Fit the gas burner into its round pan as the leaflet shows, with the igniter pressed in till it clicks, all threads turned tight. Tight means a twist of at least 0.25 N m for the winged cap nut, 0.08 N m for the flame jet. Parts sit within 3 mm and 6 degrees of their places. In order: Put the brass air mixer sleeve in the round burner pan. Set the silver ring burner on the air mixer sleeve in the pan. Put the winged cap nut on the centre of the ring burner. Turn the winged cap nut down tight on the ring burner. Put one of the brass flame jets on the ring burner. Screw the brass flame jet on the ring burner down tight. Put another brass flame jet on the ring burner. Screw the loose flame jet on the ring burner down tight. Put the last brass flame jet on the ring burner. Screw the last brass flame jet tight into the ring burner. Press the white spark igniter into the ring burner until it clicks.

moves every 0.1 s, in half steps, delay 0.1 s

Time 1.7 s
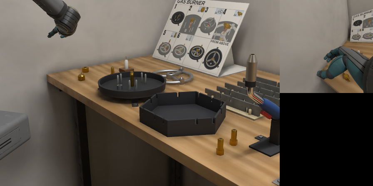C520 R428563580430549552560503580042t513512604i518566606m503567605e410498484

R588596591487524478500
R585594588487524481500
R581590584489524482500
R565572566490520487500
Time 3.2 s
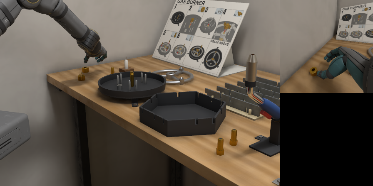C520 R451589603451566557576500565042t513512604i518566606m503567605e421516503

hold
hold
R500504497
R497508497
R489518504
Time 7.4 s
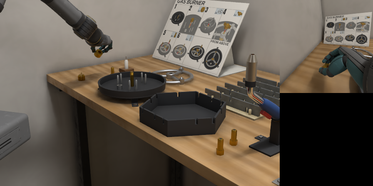C520 R465574580466566567589500545004t514532602i517545603m504552604e415502489

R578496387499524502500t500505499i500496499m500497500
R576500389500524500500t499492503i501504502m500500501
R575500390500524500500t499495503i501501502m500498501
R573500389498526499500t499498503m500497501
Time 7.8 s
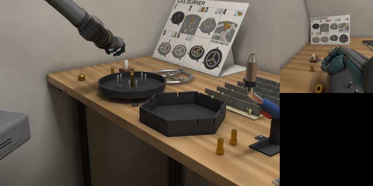C520 R479574561476566571595500532007t513529604i518546605m504551605e415498482

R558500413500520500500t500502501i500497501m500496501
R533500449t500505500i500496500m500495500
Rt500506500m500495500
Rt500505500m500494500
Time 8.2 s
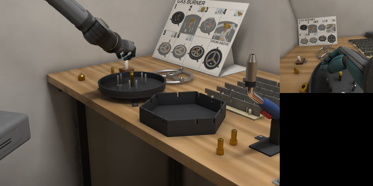C520 R485574552481566573597500525000t513533605i518543605m504545606e415497479

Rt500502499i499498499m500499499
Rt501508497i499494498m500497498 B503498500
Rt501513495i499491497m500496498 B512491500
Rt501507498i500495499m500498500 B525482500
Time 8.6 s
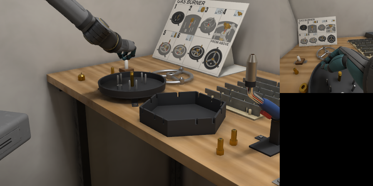C520 R486574553481566573597500525000t512536604i518542605m504542604e417497480

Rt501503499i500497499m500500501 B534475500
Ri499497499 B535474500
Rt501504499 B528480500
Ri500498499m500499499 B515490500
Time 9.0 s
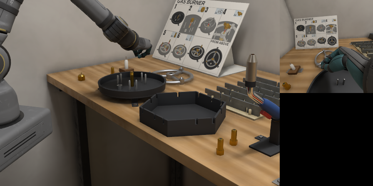C520 R501575563481566573597500525000t512534604i518541605m504542605e431497490

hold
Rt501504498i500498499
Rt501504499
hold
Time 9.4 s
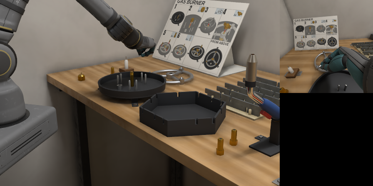C520 R501574563481566573597500525000t512534604i518540605m503542604e431497490

Rt501505498
Rt501505498i500501500
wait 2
R496500502496496499500t501503499i500502500m500501500
R486498504490490497500t500494500i501511502m500509501
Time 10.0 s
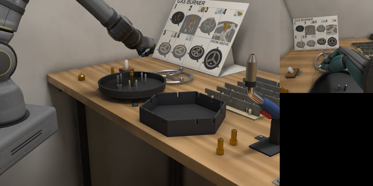C520 R501574563481566572597500526000t512534604i518540605m503542604e431497490

R468496510474474491500t500482500i502522502m500515501
R450494515456460484500t500478500i501526501m500518501
R435494518444448473500m500517500
R425494520439442467500t501491500i499510498
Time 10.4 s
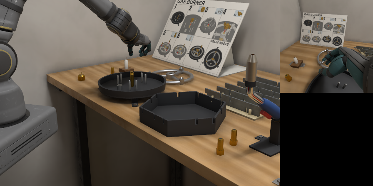C520 R492574565474585547587500549039t511513604i519566607m503563605e428496490

R419496521440438459500t501497500i499503499
R417500521442438454500
R415510520448436447500
R415526520453438444500t501501500i500499500
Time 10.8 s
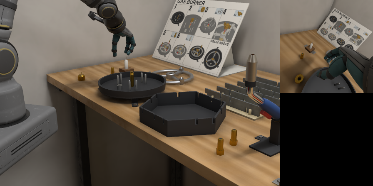C520 R479575567487598512567499574043t512511604i518567606m503566605e420494491

R418552517460440442500
R425568515467446446500
R443562512477458459500
R462544507488472474500
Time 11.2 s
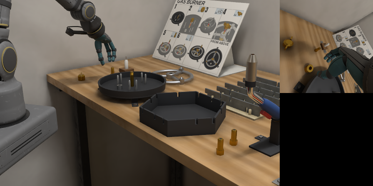C520 R466585569521597492537500593042t513512604i518566606m503566605e413494495

R482524503495486488500
hold
hold
hold
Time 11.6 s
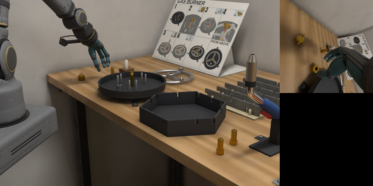C520 R465587569524597491533500594042t513512604i518566606m503566605e411494496

hold
R503504500
R506512500
R508528497
R511540496
R514548496
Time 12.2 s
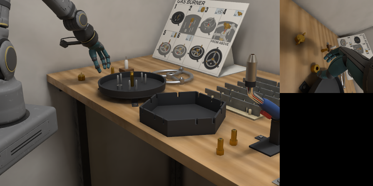C520 R465590569524597491533500594042t513512604i518566606m503566605e413495498

R514550496
R511540496
R508528497
hold
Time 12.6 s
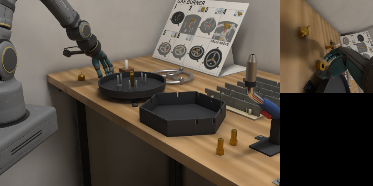C520 R468598568524597491534500594042t513512604i518566606m503566605e417498502

hold
hold
Rt500503500i500497500m500497500
Rt500505500i500494500m500495500
Ri500494500m500495500
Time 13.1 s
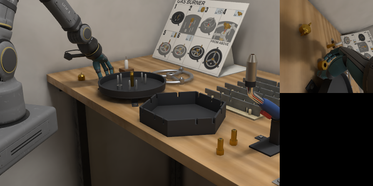C520 R468599568524597491533500594039t513513604i518565606m503565605e417498502

Rt500504500i500493499m500495500
Rt500504500i500493500m500495500
Rt500504500i500494500m500495500
Rt500504500i500495500m500495500
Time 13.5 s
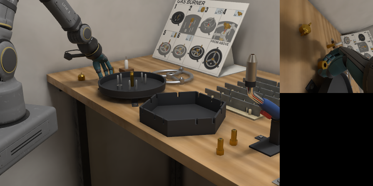C520 R468599568524597491533500594026t513519604i518556606m503558605e417498502

Rt500499500i500499500m500495500
Rm500495500
Rt500502500i499497500m500500499
Rt500509498i499494498m500500499
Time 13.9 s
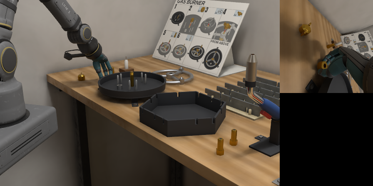C520 R468599568524597491533500594025t513517605i518555606m503554606e417498502

Rt501514497i499492497m500499499
Rt501514497i500492497m500497499
Rt501510498i500493498
hold
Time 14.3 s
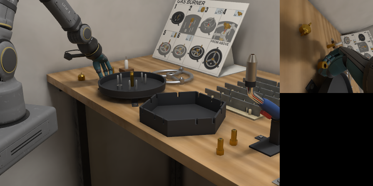C520 R468599568524597491533500594022t513520604i518554605m503555605e417498502

hold
R500492500
R500480500
R500454500
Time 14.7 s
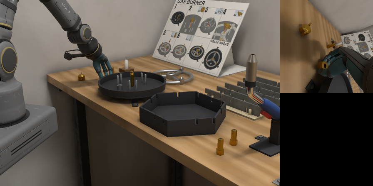C520 R468599568524597491533500594022t513520604i518554605m503554605e417498502

R503428500
R502410501
R503404500
R506414492500504500500t501512497i499491498
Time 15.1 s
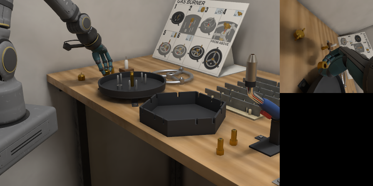C520 R468587568524597492533500594022t513520604i518554605m503554605e413494494

R517432483500508500500t501513497m500496499
R538458461500520500500t501514497i499490497
R559480440500530500500i500490497
R578494417499542502500
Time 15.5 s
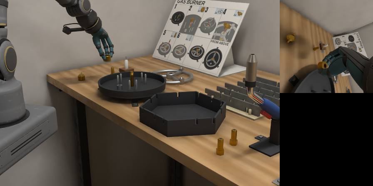C520 R472576564524597490540500592022t513520604i517554606m503554605e412492488

R588500406499548502500
R588508406498548499500
R578514417498542499500
R556516440498530499500
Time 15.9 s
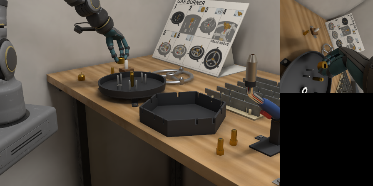C520 R486576548520597484563500577021t513520604i518554606m503554605e413492487

R535514465500518500500
R517508483
hold
R503500500498500499500
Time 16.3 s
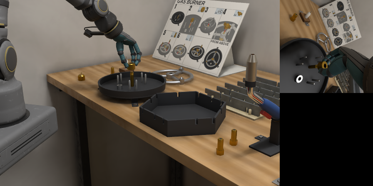C520 R492579542518597482571500570021t513520604i518554606m503554605e414492489

hold
hold
hold
hold
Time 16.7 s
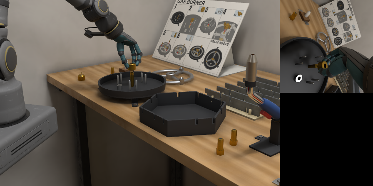C520 R492579542518596481571500570021t513520604i518554606m503554605e414492489

hold
hold
R500502500
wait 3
R500498503501500498500
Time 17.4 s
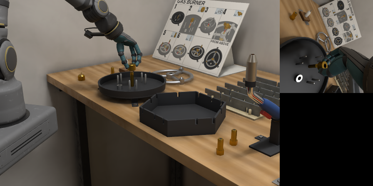C520 R492579542518596481571500570021t513520604i518554606m503554605e414492489

R499500504504500495500
R499504504504500495500
R500508503504500495500
R502512501
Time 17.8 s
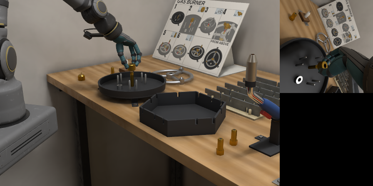C520 R492580542521596483571497570021t513520604i518554606m503554605e413492490

R502514501
R502512501
R501510498
hold
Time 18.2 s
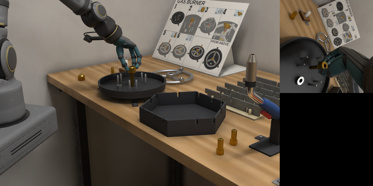C520 R492582542521596484571496570021t512520604i518554606m503554605e413493491

R502502501
hold
hold
Rt503514497
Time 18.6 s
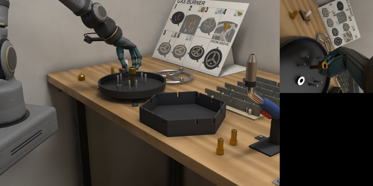C520 R492582542521596484571496570021t512520604i518554606m503554605e413493492

hold
R500502500
R500506500
R500516500
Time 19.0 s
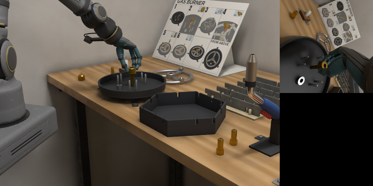C520 R492583542521596484571496570021t514520605i518554606m503554605e413493492

R502528501
R502536501
R502540501
R500540500
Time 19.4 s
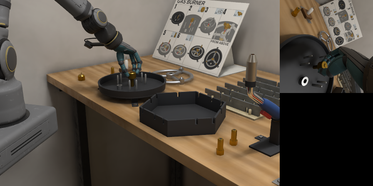C520 R492588542521596484571496570021t514520605i518554606m503554605e414495496

R500536500
R500526500
R502516501
R502508501
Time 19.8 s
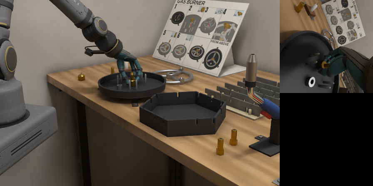C520 R492593542521596484571496570021t514520605i518554606m503554605e415496500

Rt500510498i499493498m501497499
hold
hold
R500500500t501505499i500496499m500499499
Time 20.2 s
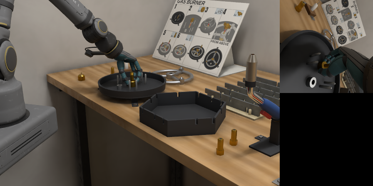C520 R492593542521596484571496570022t513520605i518554606m504554605e415497500

R500498500t501500500i501500500m499500500
Rt501499500i500501500m499501500
Rt500499500i500502500m500502500
Rt500498500i500502500m500502500
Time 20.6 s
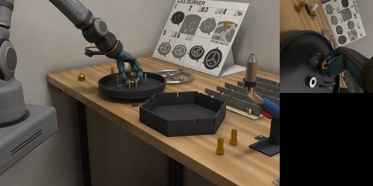C520 R492593542521596484571496570026t513518605i518556606m503556605e415496500

Rt500497500i500503500m500503500
Rt500494500i500509500m500508500
Rt500497500
Rt500503500i500501500m500501500
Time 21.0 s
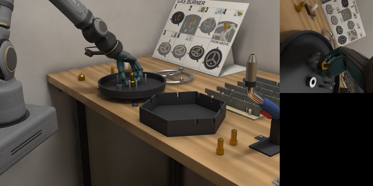C520 R492593542521596484571496570037t513514605i518563606m503563605e415496500

R500494500t500499500i500503500m500503500
R500484500t500495500i499506500m500506500
R502460501
R502434501
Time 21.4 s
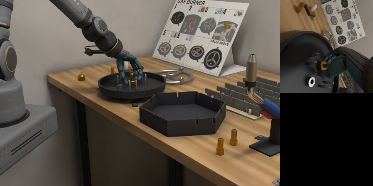C520 R492591542521596484571496570044t513511605i518568606m503568605e414495498

R509430511505504504500
R519442524511508512500
R539464544525512524500
R557482562537516534500e570518510
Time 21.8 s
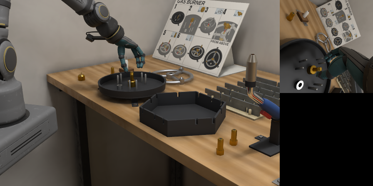C520 R494580546515598489574497567047t513510605i517569606m503569605e417493492

R575494575549522542500e594532519
R590500582558524546500
R603508580565526547500
R615520572570528547500
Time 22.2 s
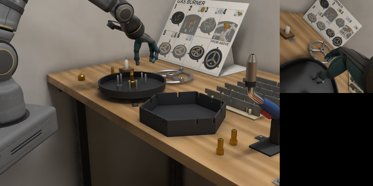C520 R510580562486596524584499554047t513510605i517569606m503569605e435501495

R618536561571528543500
R617556547568528537500
R601562533558524528500
R571552518541518519500
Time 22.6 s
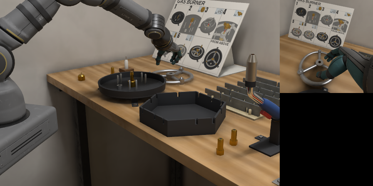C520 R527587571474578557591500542047t513510605i517569606m503569605e457519493

R541534511525510511500
R517518504
hold
hold
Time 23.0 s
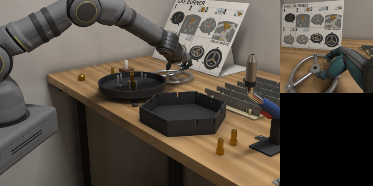C520 R532591573473570566593500538047t513510605i517569606m503569605e462526491

hold
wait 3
R497502500
hold
hold
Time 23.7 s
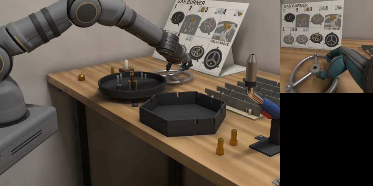C520 R532591573473570566593500538047t513510605i517569606m503569605e462526491

hold
R499502504
R497508510
R493520520
R489528528
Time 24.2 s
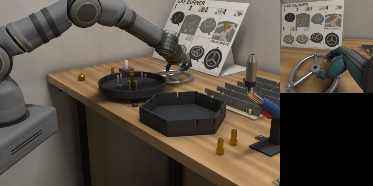C520 R531592574473570566593500538047t513510605i517569606m503569605e462527492

R487534534
R487534534
R489528528
R492520519
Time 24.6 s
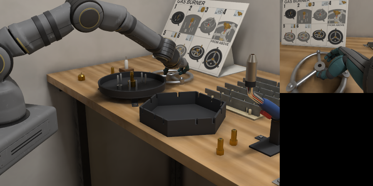C520 R529598579473570566593500538047t513510605i517569606m503569605e463532495

hold
hold
R499502502
Rt500504499i500499499m500497500
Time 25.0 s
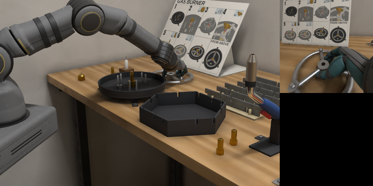C520 R529600581473570566593500538046t513510605i517569606m503569605e463532495

Rt500507499i500496499m500495500
Rt500506500i500495500
Rt500504500i500495500m500495500
Rt500503500i500495500m500495500
Rt500499500i500495500m500495500
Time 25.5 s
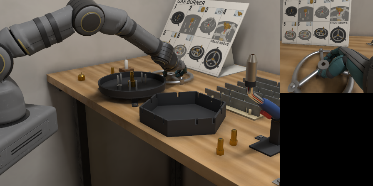C520 R529600581473570566593500538035t513515604i517563605m504563605e463532495

Ri500495500m500495500
Ri501500500m500495500
Rm500495500
Rt500506499i500496499m500499499
Rt501516497i499488497m500496498
Rt502525493i499483495m500492497
Rt502526492i499482495m500491497
Rm500490497
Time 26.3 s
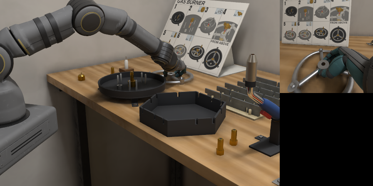C520 R529600581473570566593500538029t513518604i517559605m504559605e463532495

Rt502525492i499481494
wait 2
R500492500
R500478500
R500448500
R498416499
R495396488500502500500
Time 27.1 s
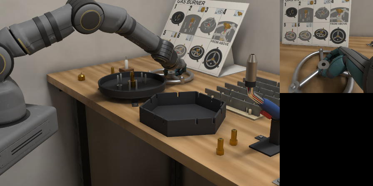C520 R529593581473570566593500538029t512518604i517559605m504559605e461528495

R488392468500506500500
R471404436500512500500
R451424406500518500500
R429452387500524500500
